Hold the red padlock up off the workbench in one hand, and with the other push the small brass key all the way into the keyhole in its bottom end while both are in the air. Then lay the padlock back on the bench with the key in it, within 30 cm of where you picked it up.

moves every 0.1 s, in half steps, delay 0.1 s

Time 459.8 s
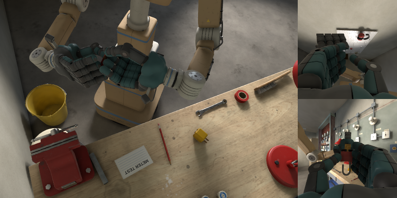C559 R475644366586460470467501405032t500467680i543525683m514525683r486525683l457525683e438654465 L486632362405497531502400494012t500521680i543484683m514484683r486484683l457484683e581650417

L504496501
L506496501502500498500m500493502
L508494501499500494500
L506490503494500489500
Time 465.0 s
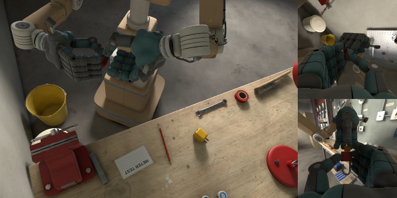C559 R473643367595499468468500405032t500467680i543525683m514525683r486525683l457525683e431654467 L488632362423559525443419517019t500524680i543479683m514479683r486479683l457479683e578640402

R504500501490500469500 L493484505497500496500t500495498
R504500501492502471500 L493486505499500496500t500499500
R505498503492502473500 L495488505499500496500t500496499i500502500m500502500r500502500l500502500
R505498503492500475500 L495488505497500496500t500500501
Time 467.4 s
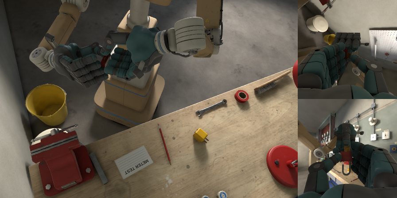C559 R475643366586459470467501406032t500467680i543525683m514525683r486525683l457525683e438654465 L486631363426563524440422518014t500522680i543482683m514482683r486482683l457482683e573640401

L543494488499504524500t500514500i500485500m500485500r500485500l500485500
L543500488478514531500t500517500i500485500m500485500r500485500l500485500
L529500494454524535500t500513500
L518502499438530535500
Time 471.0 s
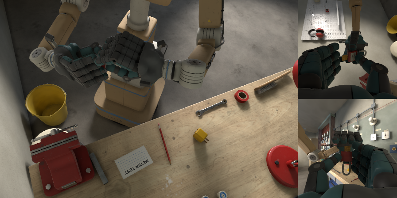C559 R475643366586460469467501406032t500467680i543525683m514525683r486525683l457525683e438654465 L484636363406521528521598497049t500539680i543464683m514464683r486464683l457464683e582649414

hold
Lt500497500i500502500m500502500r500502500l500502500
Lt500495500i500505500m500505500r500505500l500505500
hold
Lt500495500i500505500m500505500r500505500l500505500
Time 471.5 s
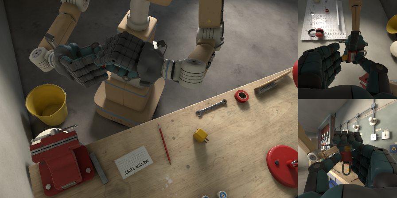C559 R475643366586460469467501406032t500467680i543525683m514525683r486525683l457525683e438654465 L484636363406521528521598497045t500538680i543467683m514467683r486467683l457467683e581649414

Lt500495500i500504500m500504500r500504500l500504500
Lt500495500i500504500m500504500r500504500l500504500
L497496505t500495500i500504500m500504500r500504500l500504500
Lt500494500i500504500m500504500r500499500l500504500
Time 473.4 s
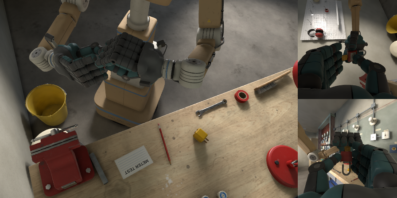C559 R475643366586460469467501406032t500467680i543525683m514525683r486525683l457525683e438654465 L484636363406521528521598497033t500532680i543473683m514473683r486473683l457473683e581649414

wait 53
Rm500488496r500488495
R503496506t500512497i500495499m500494498r500494498l500495499
R503496508t500499500i500501500m500501500r500501500l500501500
hold
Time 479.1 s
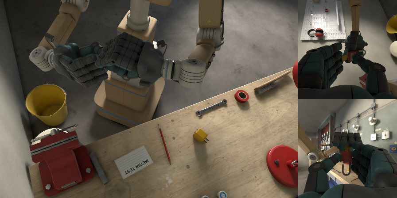C559 R475643366586460469467501406033t500467680i543525683m514525683r486526683l457525683e438654466 L484636363407521528522598497033t500532680i543473684m514473684r486473684l457473684e581649414

R503498506t500498500i500501500m500501500r500501500l500501500
R499498506t500498500i500502500m500502500r500502500l500502500
R493500507t500497500i500503500m500503500r500503500l500503500
R480506513t500493500i500508500m500508500r500509500l500508500
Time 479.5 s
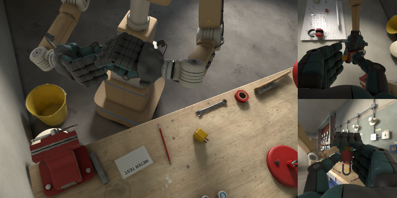C559 R475644367586460469467501406038t500464680i543528683m514528683r486528683l457528683e438654466 L484636363406521528521598498032t500532680i543473684m514473684r486473684l457473684e581649414

R464512517t500495500r500510500 L500496502
R446520522t500498500m500506500r500507500 L506496501t500493498m500502499r500502499
R435526525r500503500 L516494498t500496500i500503500m500502500r500502500l500503500
R431528524i500501500l500501500 L531494494500500498500t500505503i500500501m500500501r500500501l500500501
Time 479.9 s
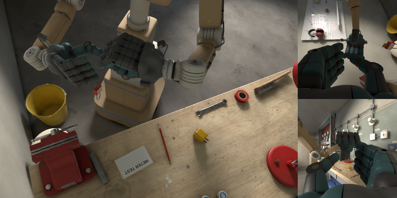C559 R465648370586460469467501406049t500460680i543536683m514536683r486536683l457536683e433654467 L485636362406521528521598497017t500520677i543478683m514478683r486478683l457478683e582649414

R436524521 L547496487497500494500t500502503i500502501m500502501r500502501l500502501
R454516517 L564504481496498484500t500501503i500503501m500503501r500503501l500503501
R471510512 L579512475494498475500i500504500m500504500r500504500l500504500
R487502508 L591522469491498465500t500497501i500505500m500505500r500505500l500505500
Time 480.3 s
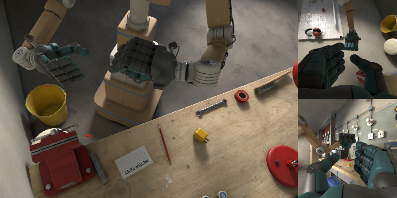C559 R453654373586459469467501406050t500460680i543536683m514536683r486536683l457536683e425651467 L496637358408529527529596496017t500522680i543480684m514480684r486480684l457480684e591644412

L594530467490498457500t500496500i500505500m500505500r500505500l500505500
R501496504 L598532466489496451500t500495500i500505500m500505500r500505500l500505500
L598532466489496451500t500495500i500505500m500505500r500505500l500505500
L598532466489496451500t500495500i500505500m500505500r500505500l500505500
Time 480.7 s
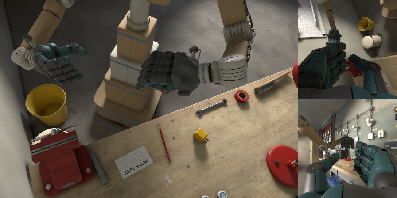C559 R452654374586460470467501406050t500460680i543536683m514536683r486536683l457536683e423651466 L518644351422559522558581490008t500519680i543485683m514485683r486485683l457485683e604634407

L600532468489494451500t500495500i500505500m500505500r500505500l500505500
L601528470489494453500t500495500i500505500m500505500r500505500l500505500
L601526472489494453500t500495500
L603526471489492453500t500497499i500501500m500501500r500501500l500501500
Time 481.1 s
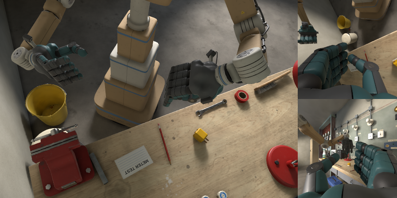C559 R452654374586460470467501406050t500460680i543536683m514536683r486536683l457536683e423651466 L541652343446583514583555488000t500514680i543491683m514491683r486491683l457491683e611625404

L603526473492492455500t500493497i500503499m500503499r500503499l500503499
L606526475492492457500t500489495i500505498m500505498r500505498l500505498
L604526475492492457500
L604530479492492457500t500493497i500503499m500503499r500503499l500503499
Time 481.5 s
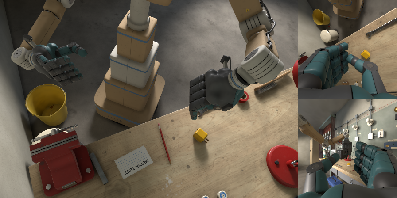C559 R452654374586460470467501406050t500460680i543536683m514536683r486536683l457536683e423651466 L565658336475597506596525491000t500510679i543493683m514493683r486493683l457493683e614622404

L602534482492492459500t500499500i500501500m500501500r500501500l500501500
L601542484494492458500t500500501i500499500m500499500r500499500l500499500
L597550486496492458500i500501500m500501500r500501500l500500501
L590560491498490460500t500499500i500501500m500501500r500501500l500501500
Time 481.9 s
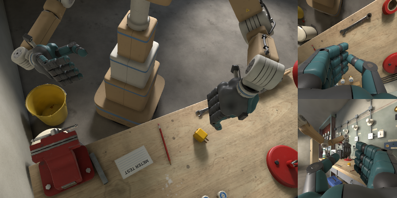C559 R452654374586460470467501406050t500460680i543536683m514536683r486536683l457536683e423651466 L588667332505600502600495496000t500511680i543493683m514493683r486493683l457493683e615622405

L584564494499492462500
L570566496498494470500
L555562500497496478500
L537554503498498488500
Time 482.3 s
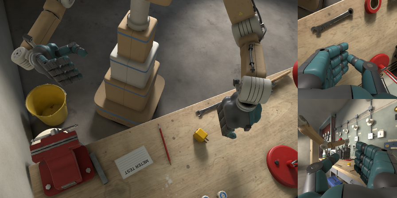C559 R452654374586460469467501406050t500460680i543536683m514536683r486536683l457536683e423651466 L606681330528596503596472502000t500511680i543493684m514493684r486493684l457493684e611629407

L521548503498498498500
L508536503498500502500
L503528506499500504500
L499518504
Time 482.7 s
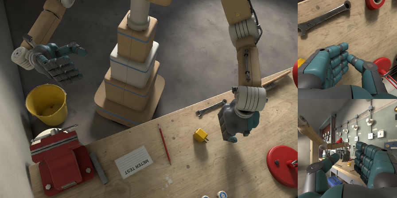C559 R452654374586460470467501406050t500460680i543536683m514536683r486536683l457536683e423651466 L611691330530596503595470503000t500511680i543493684m514493684r486493684l457493684e609632409

L499512504
L498506502
L501502504
hold
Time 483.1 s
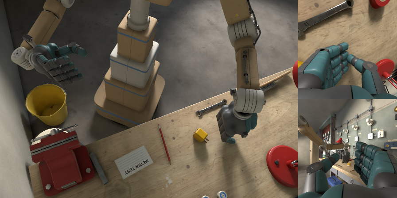C559 R452654374586460470467501406050t500460680i543536683m514536683r486536683l457536683e423651466 L611694330529596503596471503000t500511680i543493684m514493684r486493684l457493684e609633410

Lt500499500i500500499m500500499r500500499l500500499
L498496502t500506500i500493500m500493500r500493500l500493500
Lt500520501i500480501m500483501r500483501l500480501
Lt500526500i500475500m500476501r500476501l500475500
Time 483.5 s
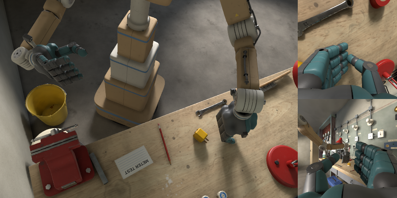C559 R452654374586460470467501406050t500460680i543536683m514536683r486536683l457536683e423651466 L611694330529596502596471503000t500512680i543490683m514490683r486490683l457490683e609633410

Lt500526500i500482500m500483500r500483500l500482500
Li500484499m500484499r500485499l500490499
Lr500487500l500487500
Li500492500m500492500r500488500l500488500
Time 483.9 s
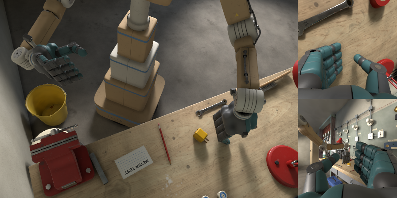C559 R452654374586460470467501406050t500460680i543536683m514536683r486536683l457536683e423651466 L611694330529596502596471504041t500537681i543469683m514469683r486469683l457469683e609633410

Lm500494501r500489500l500489500
Lt500501500i500497501m500495501r500491500l500491500
Lt500501500i500497501m500495501r500491500l500491500
L497500505t500501500i500497501
Ll500492500
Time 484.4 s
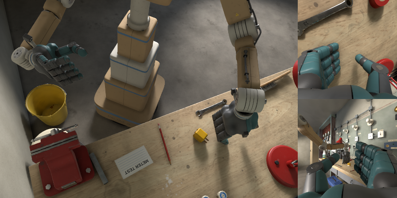C559 R452654374586460470467501406050t500460680i543536683m514536683r486536683l457536683e423651466 L611694330529596502596471504052t500540680i543462683m514462683r486462683l457462683e609633410

L497500505
Li500500501
Lm500499501l500495500
Li500501501m500500501
Lt500499500i500502501m500501501r500499501l500499501
L499496504t500498499i500500501m500500501r500499500l500499500
L499488506t500494499i500502500m500502500r500501500l500501500
L497476506t500490498i500504499m500504499r500504499l500504499
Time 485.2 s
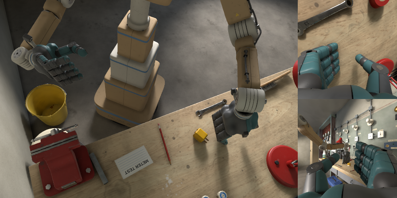C559 R452654374586460470467501406050t500460680i543536683m514536683r486536683l457536683e423651466 L611693330528596502596472503054t500540680i543460684m514460684r486460684l457460684e609633410

L497462508496500499500t500488498i500505499m500505499r500505499l500505499
L492450515490500499500t500502501i500502500m500502500r500502500l500502500
L489444526484500498500i500501501m500501501r500501501l500501501
L481442537475502497500
